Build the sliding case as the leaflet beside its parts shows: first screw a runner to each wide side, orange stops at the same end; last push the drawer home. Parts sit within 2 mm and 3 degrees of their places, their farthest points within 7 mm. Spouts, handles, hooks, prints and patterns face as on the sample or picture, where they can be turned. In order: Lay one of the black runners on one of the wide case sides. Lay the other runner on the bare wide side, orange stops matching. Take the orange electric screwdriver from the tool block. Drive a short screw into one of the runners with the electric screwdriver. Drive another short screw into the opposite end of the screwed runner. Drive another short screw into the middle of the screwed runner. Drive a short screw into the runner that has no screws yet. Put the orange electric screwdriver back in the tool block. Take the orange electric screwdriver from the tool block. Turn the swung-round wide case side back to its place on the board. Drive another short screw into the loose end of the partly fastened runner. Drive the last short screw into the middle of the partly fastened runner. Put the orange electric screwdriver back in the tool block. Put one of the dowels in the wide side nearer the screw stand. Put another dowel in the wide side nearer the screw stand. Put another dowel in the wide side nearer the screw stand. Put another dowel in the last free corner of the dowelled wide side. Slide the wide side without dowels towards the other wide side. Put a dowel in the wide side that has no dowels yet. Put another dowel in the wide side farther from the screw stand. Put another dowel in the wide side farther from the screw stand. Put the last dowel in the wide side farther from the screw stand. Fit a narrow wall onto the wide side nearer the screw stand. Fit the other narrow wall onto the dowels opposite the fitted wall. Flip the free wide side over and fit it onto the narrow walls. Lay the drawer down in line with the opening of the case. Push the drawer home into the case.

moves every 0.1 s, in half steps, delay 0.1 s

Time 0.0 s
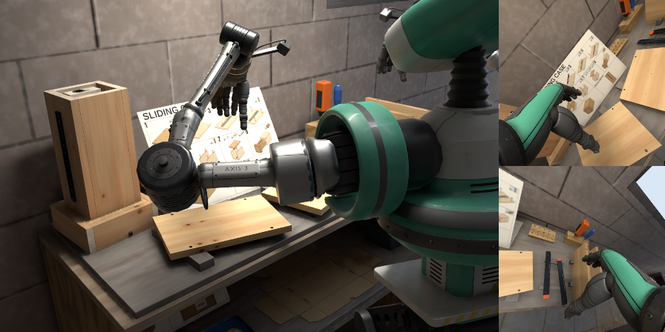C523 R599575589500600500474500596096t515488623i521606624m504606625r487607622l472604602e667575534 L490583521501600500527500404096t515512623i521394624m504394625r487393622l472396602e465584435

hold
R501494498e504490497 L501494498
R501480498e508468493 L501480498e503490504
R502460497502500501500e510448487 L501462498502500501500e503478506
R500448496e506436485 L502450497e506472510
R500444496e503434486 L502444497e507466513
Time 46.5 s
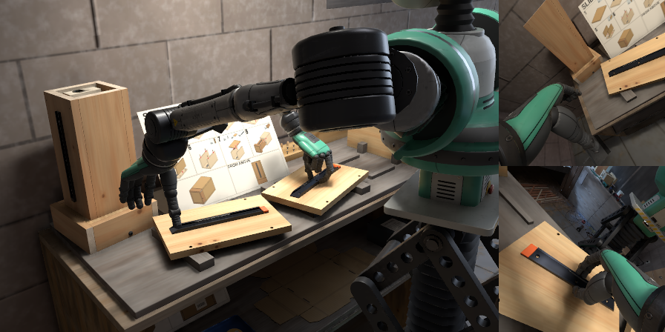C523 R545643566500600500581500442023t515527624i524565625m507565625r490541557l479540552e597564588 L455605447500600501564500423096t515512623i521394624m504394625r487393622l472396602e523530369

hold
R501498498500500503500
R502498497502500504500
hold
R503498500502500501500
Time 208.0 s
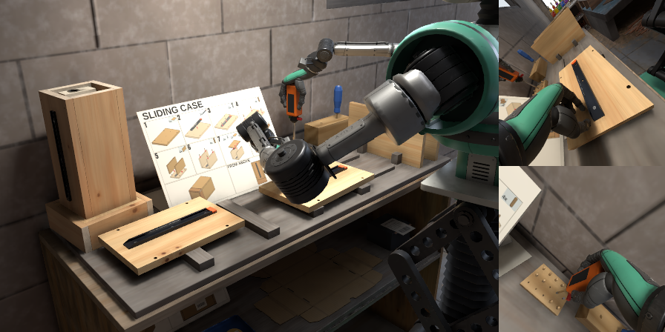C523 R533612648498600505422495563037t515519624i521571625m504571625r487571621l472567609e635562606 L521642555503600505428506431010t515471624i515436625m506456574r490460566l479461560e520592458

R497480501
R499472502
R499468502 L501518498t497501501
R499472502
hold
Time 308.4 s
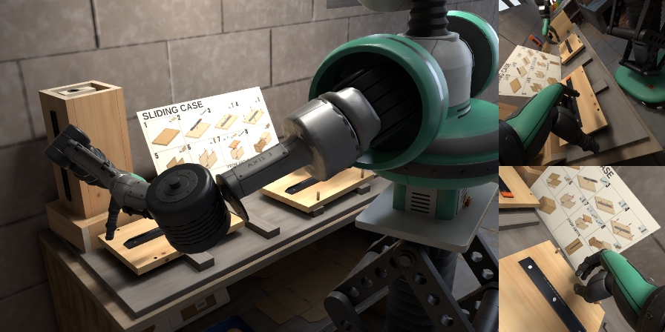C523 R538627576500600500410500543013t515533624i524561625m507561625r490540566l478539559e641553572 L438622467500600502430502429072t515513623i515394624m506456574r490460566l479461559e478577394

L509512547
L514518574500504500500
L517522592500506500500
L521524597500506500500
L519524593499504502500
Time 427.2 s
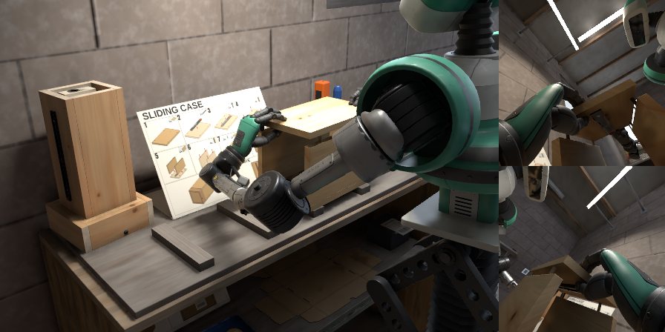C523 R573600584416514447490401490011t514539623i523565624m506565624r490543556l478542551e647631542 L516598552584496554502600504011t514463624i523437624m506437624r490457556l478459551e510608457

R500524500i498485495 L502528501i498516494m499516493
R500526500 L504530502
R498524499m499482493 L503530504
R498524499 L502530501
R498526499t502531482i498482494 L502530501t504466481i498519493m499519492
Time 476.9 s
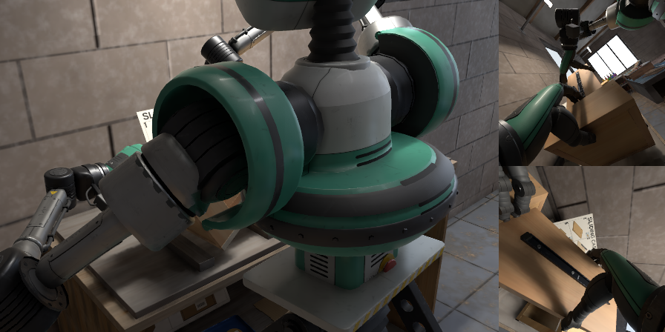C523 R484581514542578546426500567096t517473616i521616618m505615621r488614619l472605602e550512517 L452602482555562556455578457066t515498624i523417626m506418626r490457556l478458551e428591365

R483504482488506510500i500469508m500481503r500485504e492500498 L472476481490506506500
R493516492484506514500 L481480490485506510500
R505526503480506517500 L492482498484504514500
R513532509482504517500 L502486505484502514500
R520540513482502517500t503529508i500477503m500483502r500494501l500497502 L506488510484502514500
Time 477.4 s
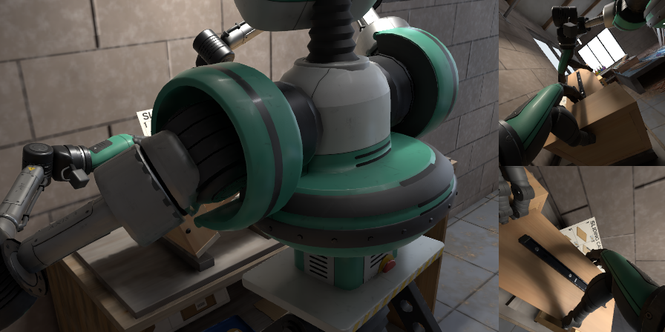C523 R480583510537587534430502571096t514482619i521599624m504602623r488604622l472605602e550514519 L446597477550574544445567450067t511499624i524417626m507417626r490457556l478458551e423583365

R522540514482502517500t503539504i499481500m500487501r500496500l501493504 L511488513487502511500t513450491i498517498
R520534513485502515500t503537502m500489500l501489505 L510492512491500509500
R511520508491500509500t501524500i500486497m500490499r500497500l501487506 L505492507497498501500
Rt502525493i500480494m500479497r500497500l500485504
R501498498500500500500t503526490i500475493m500474497r500497500l500484502 L499494497t502450490i499520497
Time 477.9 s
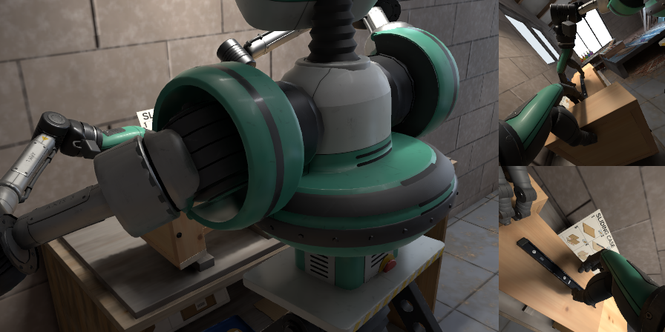C523 R484592513525594521430503572036t515525625i520570626m504582624r488596622l472594607e562522525 L447597480539586532436550442068t518499624i523416626m506417626r490457556l478458551e420577370

R500498496t502522489i500477494m500477497r500497500l500483500 Lt498450490
Rt501510495m500486499r500497500l500484499
Rt501510495i499485495m500490499r500497500l500484500
Rt499480506i500505503m500505504r499501499l500486500
Rt499488506i500503503m500503504r499497499l500499500
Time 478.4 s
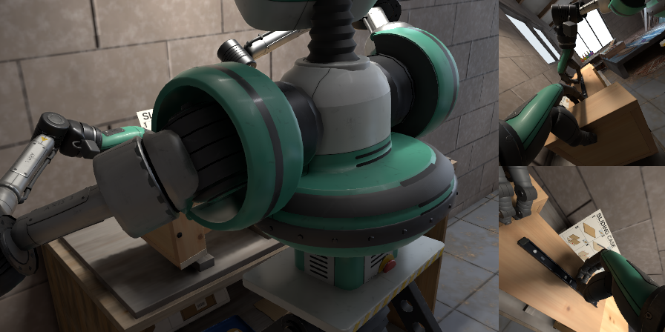C523 R484592513525594521430503572000t516544618i521552622m504552622r488591622l472568609e562522525 L447597480540586532436551442068t516499624i523416626m506416626r490457556l478458551e420578370

Rt499492505i501508502m500500503r500496499l500498500
Rr500495500l500495500
Rt500504500m500495500r500495500l500495500
Rt500505500r500495500l501494500
Rm500499500r500495500l501495500
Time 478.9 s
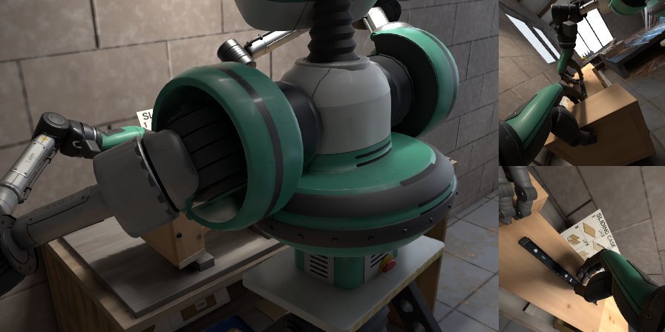C523 R484592513525594521430503572008t515533624i521559625m504552626r487586621l472558609e562522525 L447597480540586532436551442068t516499624i523416626m506416626r490457556l478458551e420577370

Rt500502499i500499500m500498499r500494500l500495500 L502496501t501450490i499519497
Rt501507497i500497499m500497498r500490500 L506498506505500496500
Rt501508497i500496499m500496498r500486500 L510504515501500498500
Rt501508498i500496499r500484500 L517508523496502503500
Rt500505498i500497499m500498499r500483500 L520510526495502504500
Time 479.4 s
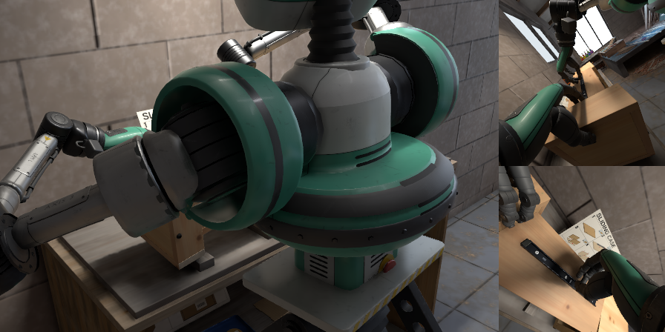C523 R484592513526594521430503572000t516539623i521558625m504550625r487576621l472553609e562522525 L448597481539587531436550442068t515499624i523416626m506416626r490457556l478458551e420578372

Rt499495502i500500501m500502501r500499500 L518508525494500506500
Rt499497503i500499502r500499500 L516508522494498508500
Rt499498502i500499501r500496500 L514506516494500508500
Rt500503501i500495500r500495500 L510504512494500506500
Rt501509497i500494498m500498499r500493500 L508504506495500504500
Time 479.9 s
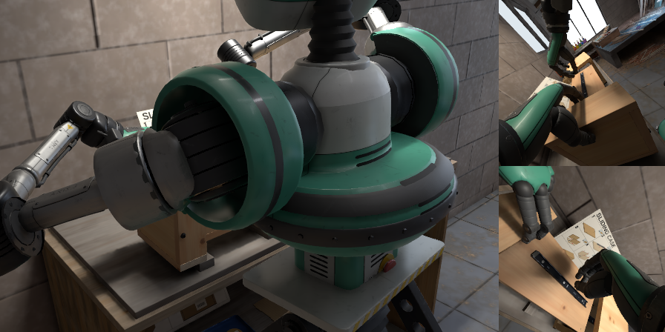C523 R484592513525594521430503572000t515539625i521555626m504550625r487562622l472553609e562522525 L452601488529593521431536437068t514498624i523415625m506415626r490457556l478458551e419576381

Rt503523490i499487495m500493497r500492500 L505504503498500504500
Rt504532483i499482492m501491495 L503502499
Rt503522490i499487495m501494497 L501502498503502499500
Rt502511495i501491497m500498499
Rt501501499i502495498m499500500
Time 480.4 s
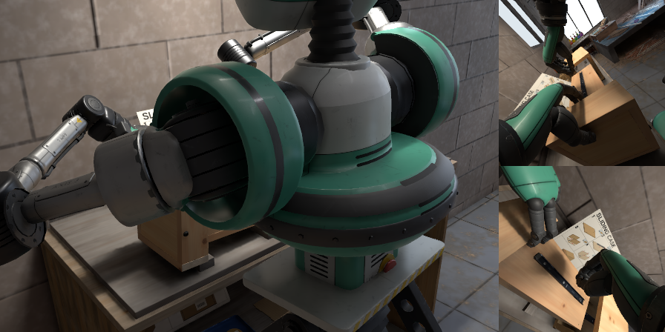C523 R484592513525594521430503572000t515546623i519554626m505548624r487551622l472553609e562522525 L453602490525595518430530435068t515497624i523415625m505415626r490457556l478458551e418574385

Rt500499499i501498499m499501500
Rt499490502i501511503m500499498r501498498l501500500
Rt499474504i500528504m501489479r502488486l504494495
Rt498460503i497540500m502490461r503483465l510484479
Rt500453498i496536496m501498458r501490456l508484461
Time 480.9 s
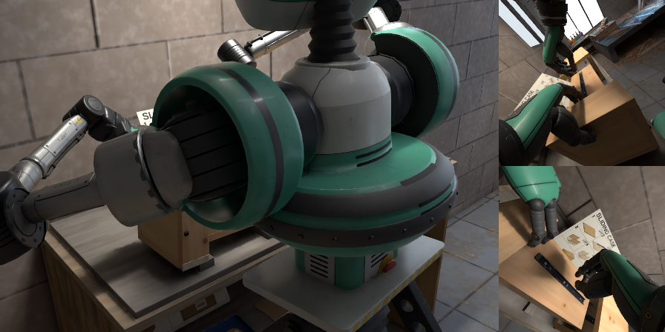C523 R484592513525594521430503572005t515535625i522566629m505545619r490546617l473551608e562522525 L453602490525595518430530435068t516497624i523414625m505415626r490457556l478458551e418574385

Ri496522496m501504475r500503463l503494460
Ri496517495r500506482l499502472
Rt500493498m500502496r500502495 Lt500452490i499521498m501523493
Rr500500498
Rt500499500i499504499l500500498
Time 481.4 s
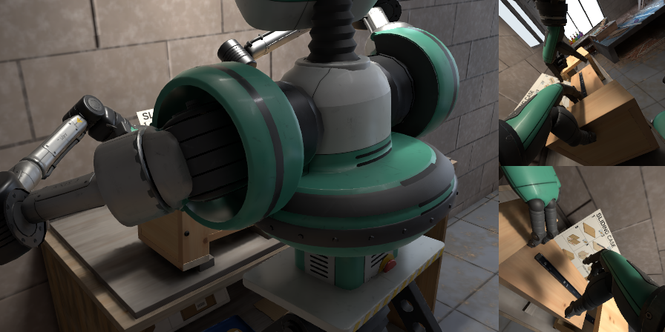C523 R484592513525594521430503572069t515488623i516602625m506542577r490539569l479539561e562522525 L453602490525595518430531435067t516497624i523414625m506415625r490457556l478458551e418575385

Rr500501499
Rr500501499
R501500498t501502501i500499501r500501499 L501506494497502505500t499458493i500518498m500520494
R511508506499500502500t501507502i500493502 L500504496498502504500t499482500i500508500m500509499
R521518516498502504500t500512502i499489502 L500500496501502498500t500501500i500499500m500500501
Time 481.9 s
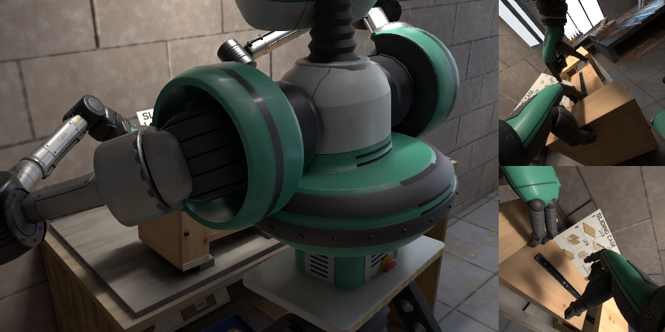C523 R484592513525594521430503572072t515488623i515605624m506543575r490540567l478539559e562522525 L453602490524596517430529435067t515496624i523414625m506414625r490457556l478458551e418574385

R528522524497502505500t500513501i500488501 L499498497t500502500m500499501
R529524527497502505500t500510500i500494499 Lt500502500i500499500m500499500
R529524527497504505500 L499500497501500498500t500502500i500499500m500499499
R530524525497504505500t500502497i500495490 L499500497t500504499i500496500m500496499
R532524526t500506493i500490484 Lt500506500i500490500m500490500r500500503l500501501
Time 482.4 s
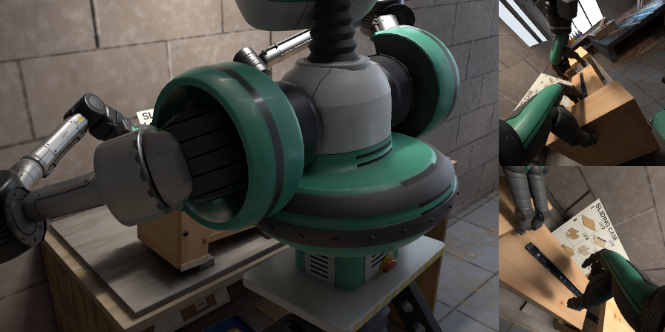C523 R491598519522596518432502573048t515503625i515590626m506543575r490540566l478539559e573528527 L454602490525595517430530435074t515500624i523411625m506411626r490457556l478458551e418574385

R530526525500502504500t501511484i501490483 Li500490500m500490500r500501504l501502505
R529526527499504506500t500510484i501491490e547540500 L502500496498500508500t500501501i500495500m500495500r500502507l501501504
R529524527497504505500t500509489i501491497e553542499 L505500496492502519500t500499500l501501506
R530522525497502505500t500510495i500496499e553540494 L506500497490502524500t500498500r500500503
R526520523497502505500t500506499e543536491 L506500497489502526500r500500502l500501504
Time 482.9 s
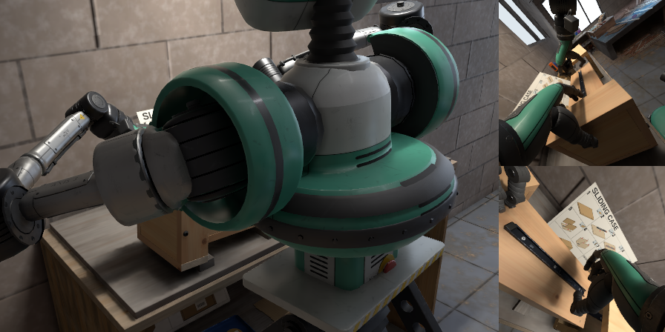C523 R498605526518597516434500575028t516516608i516574608m506543575r490540566l478539559e585537527 L454602489519597515428524435088t515505624i523402625m506402626r490459563l478460555e418573385

R517514516t500506498i501492497m500500498r500500498l501500499e528528494 L504500497491502518500r500500502l500500502
Rt501500500i500497500m500500499r500500499l501500500 L501502498496500507500
Rt501500500 Lr500501501
Ri500500501l500500501 Lr500501501
Rt500508498i501492498m500500498r500501498l500501499
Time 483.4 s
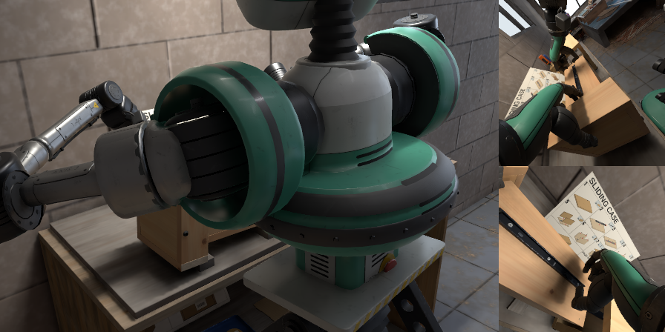C523 R502608529516598514434500575018t517523606i517569607m506543574r490540566l479539559e592542526 L454602488507599509425511435087t516504624i523402626m506402625r490459565l478461559e417569388

Rt500501500i500501500m500500501r500500501l500500501
R502500501r500500501
R501500503t500497501l500500501
hold
hold
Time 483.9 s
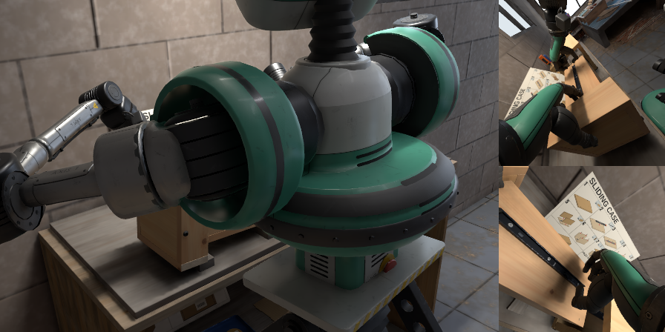C523 R502608529516598514434500575017t517525606i517569607m506543574r490540566l479539560e592542526 L454602488507599509425512435087t516504624i523402626m506402625r490460566l478461559e417569388

hold
R501510498 L502500501497500501500
R502520496499500502500 L504502502496502503500
R501522498
R500520500 L502504501
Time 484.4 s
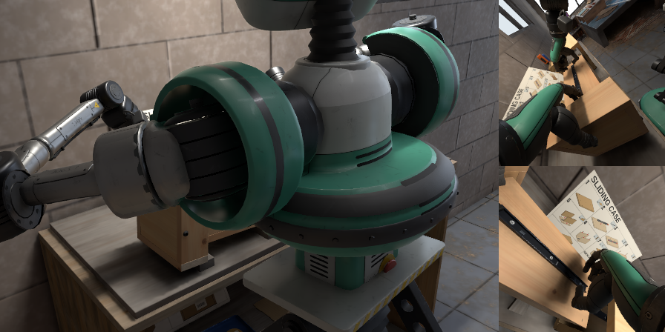C523 R502611529515598514434500575017t517524606i517570607m506543575r490540566l478539560e592543526 L455603488507600507425510435087t516504624i523402626m506402626r490460566l478461559e417569389

R501516498 L500504500
R499512497 L498504499
R498508499 L498502499
R500506500 L500504500
hold
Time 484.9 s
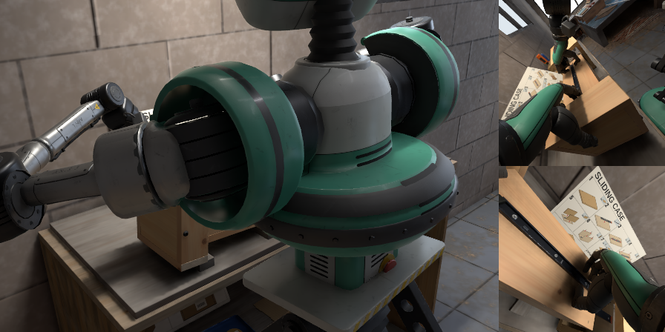C523 R502614529515598514434500575017t517524606i517570607m506543575r490540566l478539560e591544526 L454604488506600507425510435087t516504624i523402626m506402625r490460566l478461559e417569389

hold
Ri500500501
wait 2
Rt500505500i500495501 Lt499494500i500504500m500505500
hold
R500502500t501504500 Lt500495500i501504500m500505500
Rt501502500i501495500 Lt500495500i501504500m500505500
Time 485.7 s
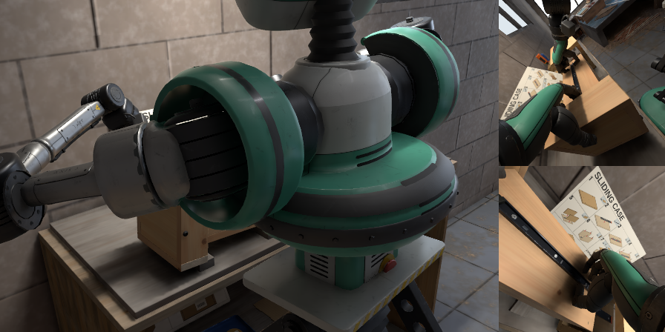C523 R502614529515598514434499575012t517528606i517567608m506543575r490540566l478539560e591544526 L454604488506600507425510435079t515499624i523405626m506406625r490460566l478461559e417569389

Ri501495500 Lt500495500i500504500m500505500
Rt500497500i501495500 Lt500495500i500504500m500505500
Ri500495500 Lt500501500i500504500m500505500
Ri500495500 Lt500501500i500504500m500505500
Li500504500m501500500
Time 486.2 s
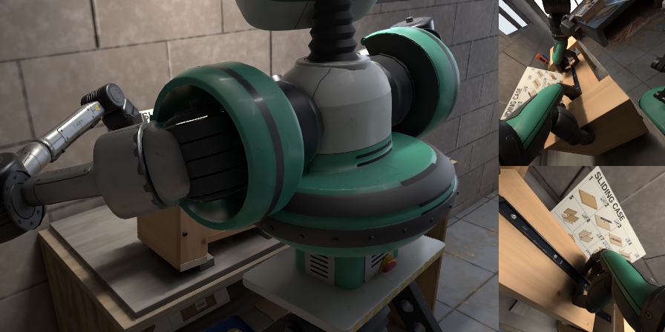C523 R502614529515598514434499575010t517527606i518560607m506543574r490540566l478539560e591544526 L454604488506600507425510435069t515495624i524411626m506413626r490460566l478461559e417569389

Ri501496501 Li500504500m500499500
Ri501496501 Li500505500
Ri500496501 Lt500491500i500503500m500505499
Rt500501500i499500500 Lt501474499i499510500m500513498r500500497l501500498
Rt500510497i501494496m500500498r500500498l501500499 Lt503459493i498517498m500519496
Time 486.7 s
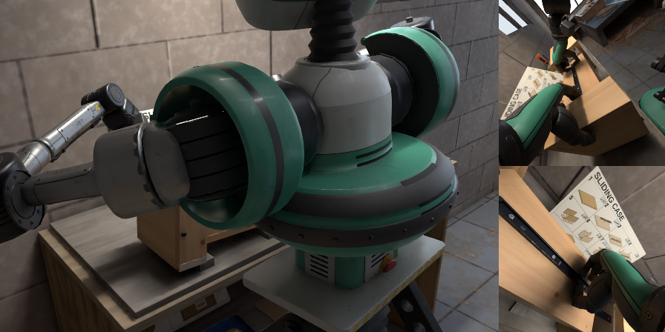C523 R502614529515598514434499575009t518526607i519555608m506543574r490540566l478539560e591544526 L454604488506600507425510435067t515497624i524415626m506414625r490460566l478461559e417569389

Rt501518493i503487491m500500497r500500497l501500497 Lt504456491i498520497m499520495r500500497l501500497
Rt502523489i504481486m500500497 Lt504456490i498522497m499521495r500500497
Rm500500497r500500497l501500497 Lm499522495r500500497l501500498
Ri505479484m500500497r500500497 Lr500500497l500500498
Rt502519487m500500497l500500498 Lr500500497l500500498
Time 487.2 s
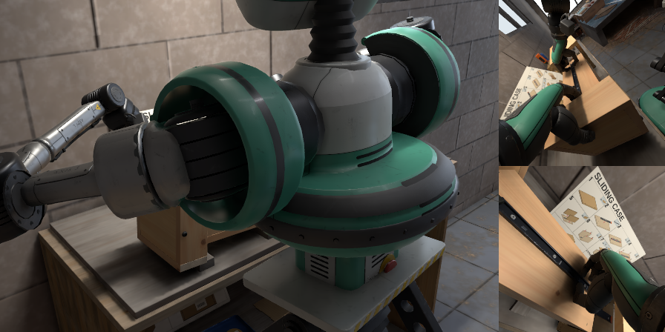C523 R502614529515598514434499575005t517530608i519557609m506543571r490540563l479539557e591544526 L454604488506600507425509435063t515493625i523416625m506416625r490460562l479461556e417569389

Rm500500497r500500497l500500498
Lm500521495r500499497l500499498
Rm500500497r500501497l500501498
hold
Rm500500497r500501498l500501498 L499500502t503457490r500499499l500499499
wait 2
R502500501m500501499r500501499l500501499 L500498500502500496500r499499499l500499499
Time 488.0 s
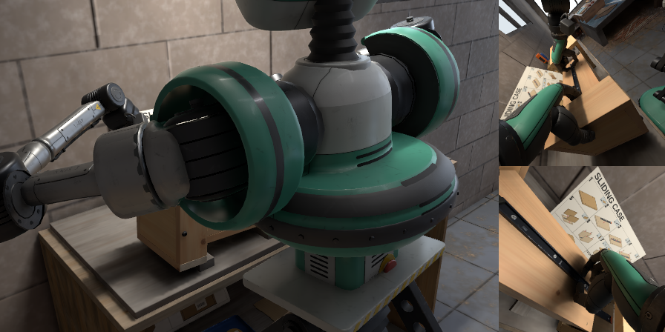C523 R502614529515598514434499575005t517531608i518558609m506543564r490541557l478541552e591544526 L454604488506600507425509435063t515493624i523416625m506416625r490459557l478459552e417569390

R502496501503500499500 L500496500506498494500
R501490503504498497500 L504496497506498492500
R501482503505496496500m500501499r499501499 L505496496507498490500
R501480503506496494500 L506496494510498489500
R501482503506496494500 L507496495510496489500
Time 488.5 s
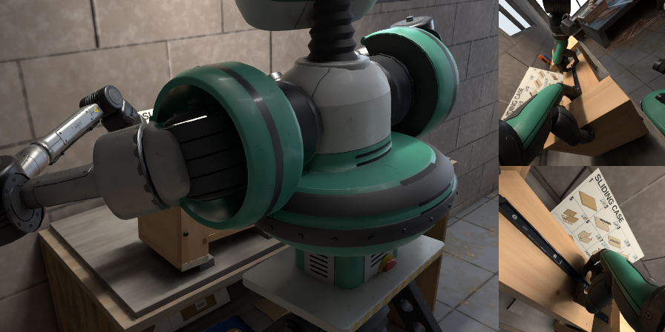C523 R502612529517597516433500574005t517531608i518557609m506545563r490542556l478542551e591544526 L455604488509599509426513434063t514493624i523416625m506415625r490458556l478458551e417570388

R501484503506498494500 L507498495507496490500
R503484504505498496500 L506498497507496490500
R501488503505498496500 L506496497
R502492501 L504496497506500494500
hold
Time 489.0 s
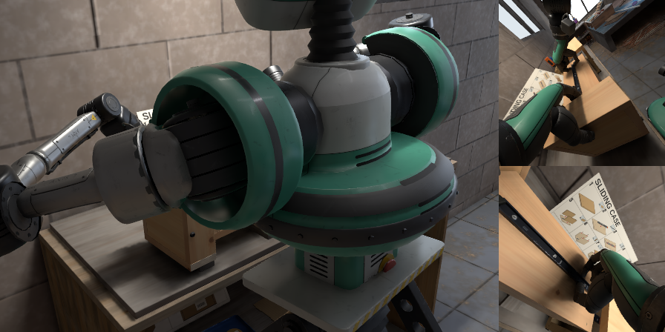C523 R502608530521596520431500572006t517531608i518557609m506545562r490542556l478542551e590542527 L456604488513598514429519433063t514494624i523416625m506416625r490458556l478458551e418572384

R501496498 L501496498505500496500
hold
hold
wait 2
L502494496
L502492496
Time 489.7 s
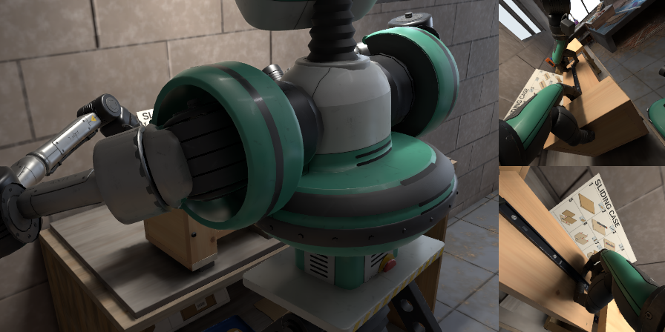C523 R502608530522595521431500572006t517531609i518557609m506545562r490542556l478542551e590542527 L456605488514598515429520433063t514494624i523416625m506416625r490458556l478458551e418572384

L502492496
hold
R501498498
hold
R503498499 L502494501
R506500506499500497500 L506494506501500494500
R512500511 L512494511
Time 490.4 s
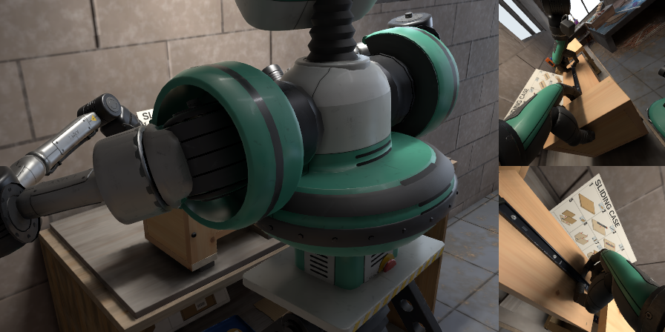C523 R503608530522595521431500572006t517531609i518557609m506545562r490542556l478542551e590542527 L456604487514598515429520433063t515494624i523416625m506416625r490458556l478458551e418572384

R518498517498500499500 L518494517
R524498519 L524494519
R526498523 L527494521
R527498521 L525494520
R524496519 L524494519
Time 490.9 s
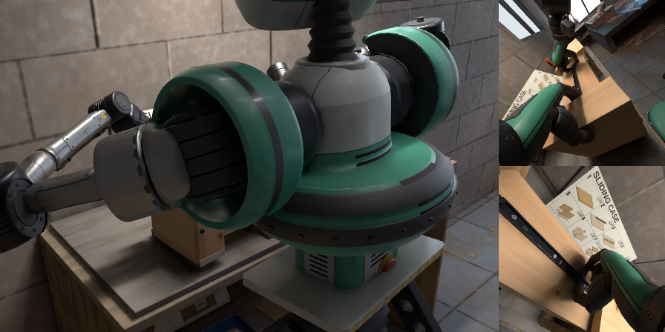C523 R507608535523595519431502572006t517531609i518557609m506545562r490542556l478542551e596544524 L461604492515598513429520432063t514494624i523416626m506416625r490458556l478458551e418572389

R520498517 L520494517
R513498514 L514494512
R510498507 L511494506
hold
hold
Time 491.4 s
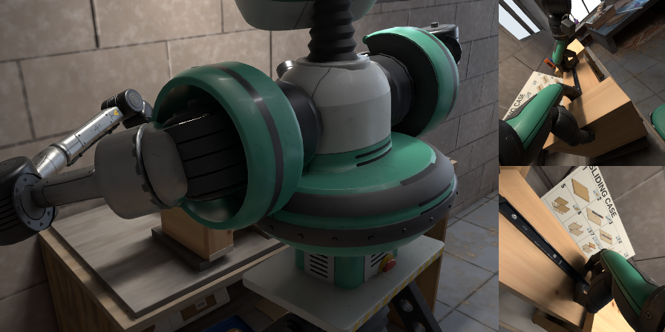C523 R512608539523595520430502572006t518531609i518557609m506545562r490542556l478542551e602547521 L465604496515598513429520432063t514494624i523416626m506416625r490458556l478458551e419573394

hold
Rt500513493i503486491 L502494501503500495500
Rt500502499i501497499
Rt500499500i500501500
Rt500498500i500502500
Rt500497500i499503500
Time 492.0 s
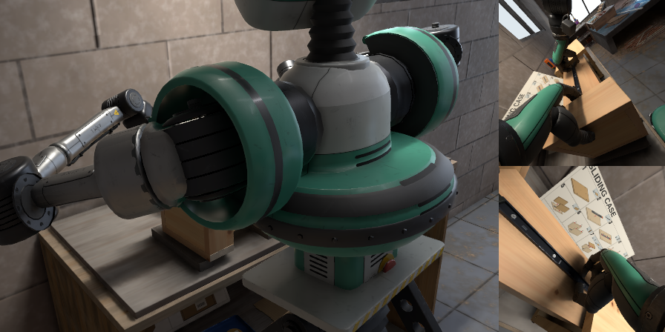C523 R512608539523595520431502572006t518530609i519557609m506545562r490542556l478542551e603547521 L465604496515598513429520432063t514494624i523416626m506416625r490458556l478458551e419573394

Rt500497500i499503500
Rt499494500i499509499m500499503r500499502l500499502
Rt498490499i498513499m500498507r500499504l500499503
Rt499493498i499511499m500499508l501498506 L503494499
Rt499498498m500499507r500499506
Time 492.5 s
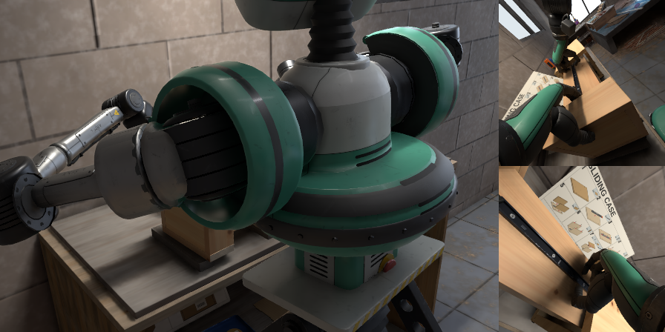C523 R512608539523595520431502572015t518525609i517565609m506544564r490541557l478541552e603547521 L466604496515598513429520432063t514495624i523417626m506417626r490458556l478458551e419573394

Ri500501499m500500505l500500503
Rt500502499r500499505l500500502
Rr500500502l500500502
Rr500500502
R502498501m500500501l501500501
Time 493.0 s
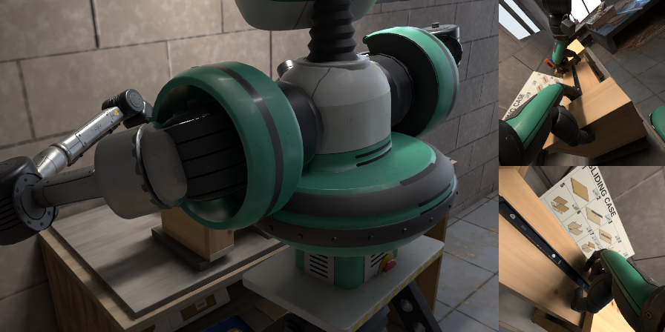C523 R512608539523595520431502572022t517521606i517572607m506543574r490540565l478540559e603547521 L466604496515598513429520432063t514495624i523417626m506417625r490458556l478458551e419573394

R502494501
R503486499
R501476498
R501464498 Lt505455491i499520497r500499500
R503450499
R515444510
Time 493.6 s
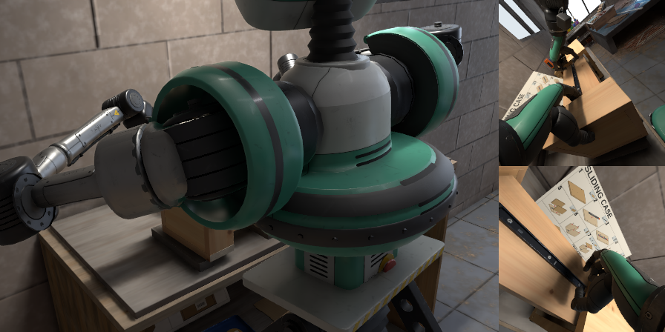C523 R512603539523595520431502572021t517521606i517572607m506543574r490540566l479540559e603547521 L466604496515598513429520432063t514495624i523417626m506417626r490458556l478458551e419573394

R541454533498500504500
R565470552495500504500
R579486564494500506500
R582496568494502506500
R582500568495502504500e552546444
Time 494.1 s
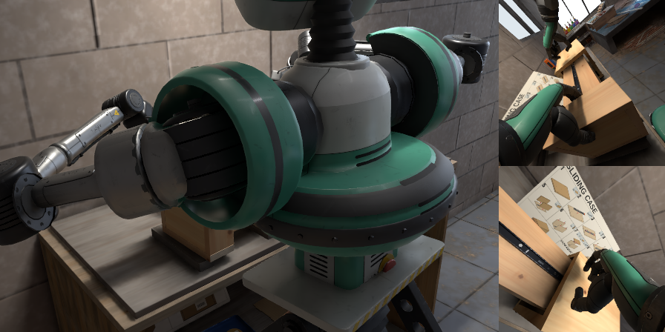C523 R521594547520596518431502572021t517521606i517572607m506543574r490540566l479540559e616553512 L466604496515598513429520432063t515495624i524417626m506417626r490457556l478458551e419573394

R582500568497500505500e538542450
R582498568496500507500e531536455
R583500569494502506500e524526463
R582498568497502505500e513518475
R582498568497500505500e510514481
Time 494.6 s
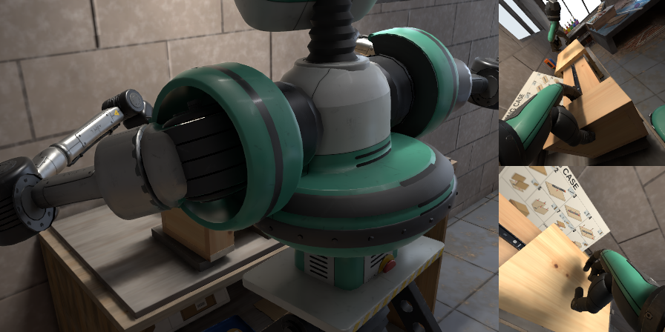C523 R545594566515598512431501573021t517521606i517572607m506543574r490540566l479540559e625563499 L466604496515598513429520432063t515495624i524417626m506417626r490457556l478458551e419573394

R582498568495500504500e506510489
R582498568495502504500e502502496
R582500568497502505500e499498502
R582498568496500507500e495496509
R580500567496500507500e491492518
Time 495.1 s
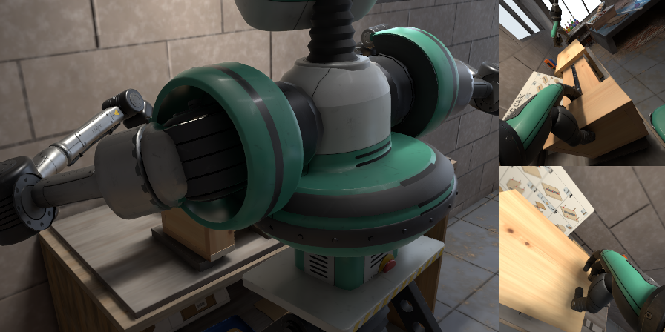C523 R566594584510599508432501573021t517521606i517572607m506543574r490540566l479540559e627565497 L466604496515598513429520432063t515495624i524417626m506417626r490457556l478458551e419573394

R569512557497500505500e488496519
R547534539
R525552520500502500500
R506558501
R493544492500500500500
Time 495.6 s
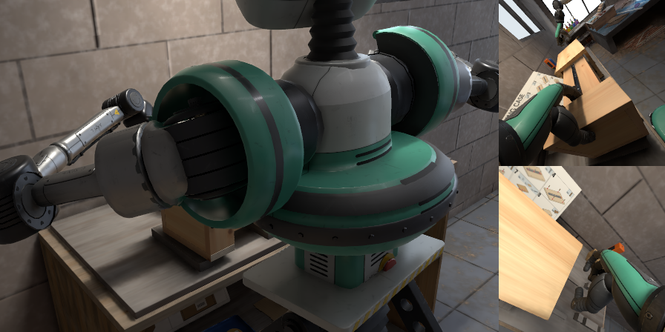C523 R581601596506600505432501573021t517521606i517572607m506543574r490540566l479540559e625563500 L466604496515598513429520432063t515495624i524417626m506417626r490457556l478458551e419573394

R486524484
R486508484
hold
R497498496
hold
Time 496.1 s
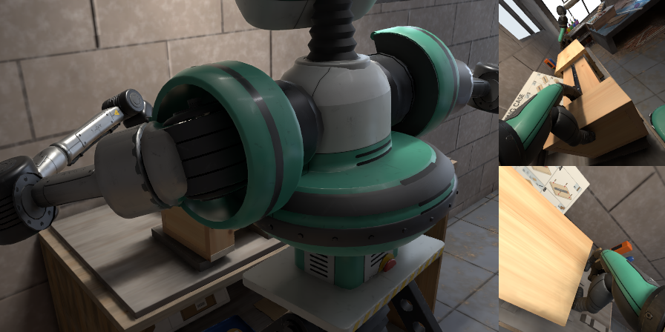C523 R578607594506600505432501573021t517521606i517572607m506543574r490540566l479540559e626564498 L466604496515598513429520432063t515495624i524417626m506417626r490457556l478458551e419573394

hold
L510494507
L518492517503500495500
L527492521
L531494523
L533494524t505452490i499515497m499515495
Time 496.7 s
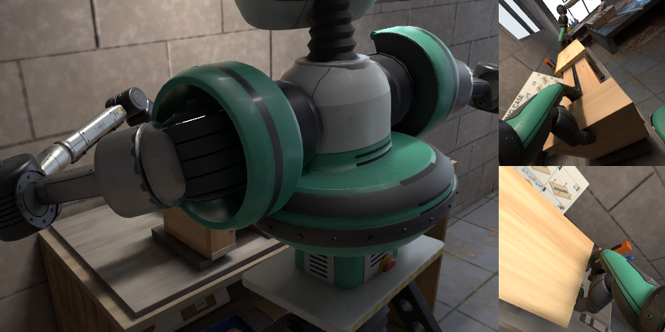C523 R578607594506600505432501574022t516522606i517573607m506543574r490540566l479540559e626564498 L467604498515598512429520432063t515498624i524420626m506420625r490457556l478458551e420572397

L529494522506500494500
L521494516
hold
Rt503499501
hold
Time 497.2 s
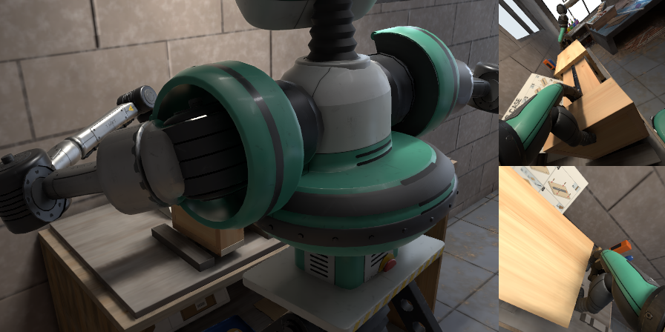C523 R579607594506600505433500574021t515522606i517573607m506543574r490540566l479540559e626564498 L472604502516598512429520432063t515498624i524420625m506420625r490457556l478458551e421573401

L509494505
L518494514
L527494526506500492500
Rt504499500i500499500 L539494534
L545494539
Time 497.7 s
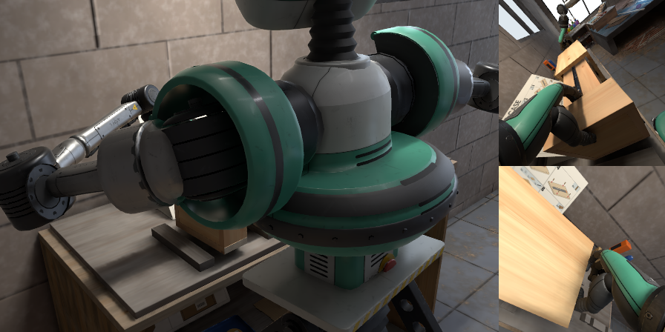C523 R579607594506600505433500574022t515521607i516573608m506543574r490540566l479540559e626564498 L473604504516598512429520432063t515498624i524420625m506420625r490457556l478458551e422573404

L554494544
L558496549
Rt504500500 L561496552
L561496552
Rt505500500 L561496551
